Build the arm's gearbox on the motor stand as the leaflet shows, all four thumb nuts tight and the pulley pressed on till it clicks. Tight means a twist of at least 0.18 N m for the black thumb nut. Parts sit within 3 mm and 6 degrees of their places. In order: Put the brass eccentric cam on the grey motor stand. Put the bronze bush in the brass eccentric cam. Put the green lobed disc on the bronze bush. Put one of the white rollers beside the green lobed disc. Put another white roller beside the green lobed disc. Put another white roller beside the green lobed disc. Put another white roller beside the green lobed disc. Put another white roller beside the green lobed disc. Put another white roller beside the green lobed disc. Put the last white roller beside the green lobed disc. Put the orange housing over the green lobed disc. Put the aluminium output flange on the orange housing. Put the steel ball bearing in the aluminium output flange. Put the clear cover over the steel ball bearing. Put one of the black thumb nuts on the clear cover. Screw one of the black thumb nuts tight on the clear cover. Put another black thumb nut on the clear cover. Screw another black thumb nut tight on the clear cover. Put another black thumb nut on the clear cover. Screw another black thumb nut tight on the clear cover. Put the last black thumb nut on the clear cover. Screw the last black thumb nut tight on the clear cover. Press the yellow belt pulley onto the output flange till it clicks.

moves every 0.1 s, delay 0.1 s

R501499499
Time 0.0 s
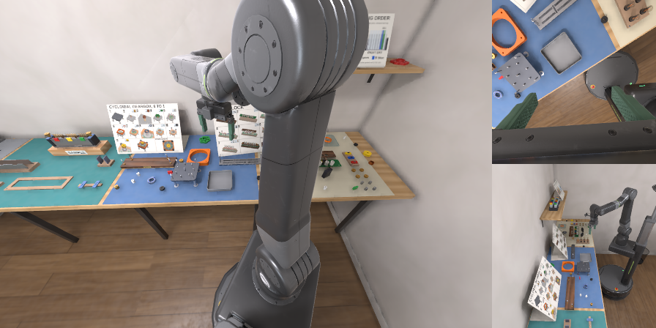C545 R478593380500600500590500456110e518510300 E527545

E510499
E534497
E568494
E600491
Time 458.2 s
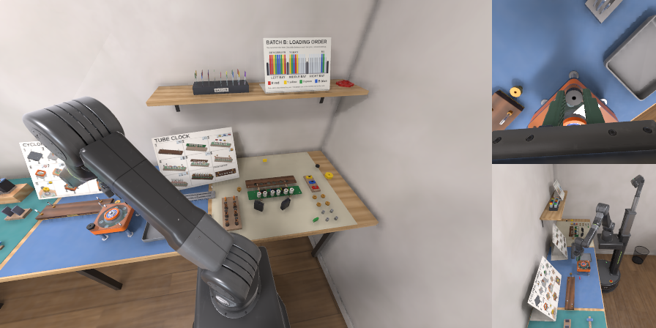C541 R370657355501600501576500435025e427540311 E491541

R501499499500540501500
R501499499500540500500
R501499499500539500500
R501499499500530500500
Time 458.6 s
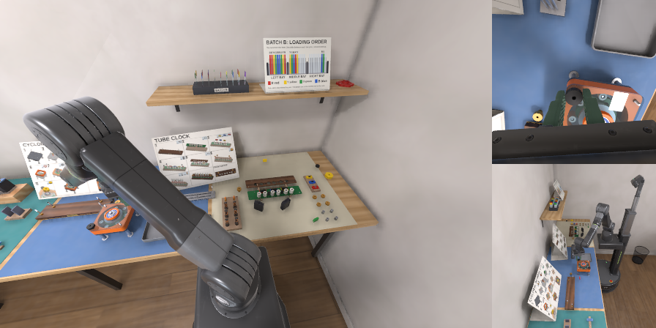C541 R370657355501600500526500403025e427540311 E491541

R501499499500514500500
hold
hold
R501499499500500500515
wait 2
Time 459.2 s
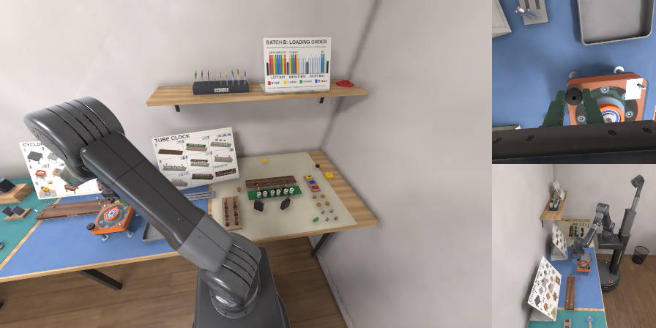C541 R370657355501600500513500401025e427540311 E491541

hold
hold
hold
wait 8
R501499500500493500500
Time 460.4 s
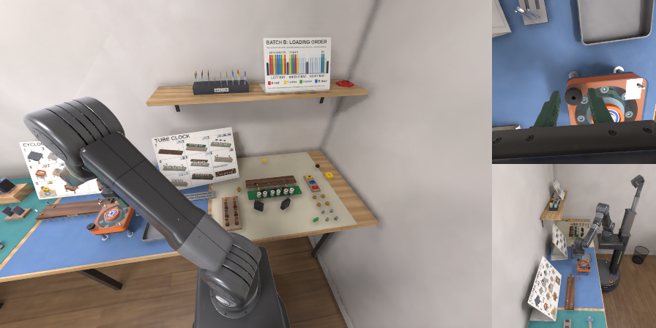C541 R370657355501600500513500401040e427540311 E491541

R501499500500481500500
R501499500500472500500
R501499499500470500500
R501499499500470500500
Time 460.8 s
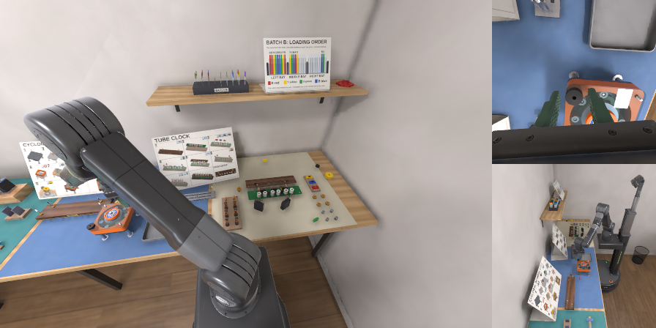C541 R370657355501600500538500407040e427540311 E491541

R501499499500470500500
R501499500500470500500
R501499500500469500500
R501499500500469500500
